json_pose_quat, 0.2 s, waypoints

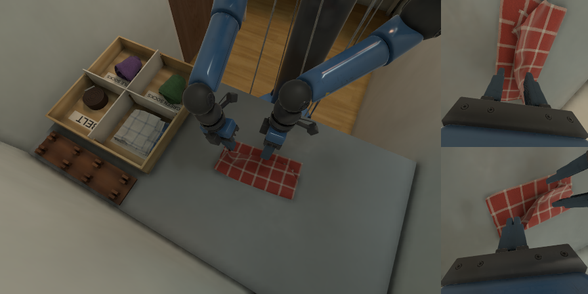R 430 -57 84, -4 37 -93, -7 93 37, 2. L 384 51 71, 29 -2 -96, 95 15 29, 39. Base. Camera 664 74 731, -30 -22 -93, -50 86 -4
{"right": {"position": [0.430, -0.057, 0.084], "rotation": [0.015, 0.041, -0.981, -0.188], "gripper": 0.002}, "left": {"position": [0.384, 0.051, 0.071], "rotation": [0.118, 0.646, 0.749, 0.089], "gripper": 0.039}, "base": [0.000, 0.000, 0.000]}

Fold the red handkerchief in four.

{"right": {"rotation": [0.015, 0.041, -0.981, -0.189], "gripper": 0.000}, "left": {"position": [0.392, 0.051, 0.060], "rotation": [0.102, 0.631, 0.765, 0.075], "gripper": 0.036}}
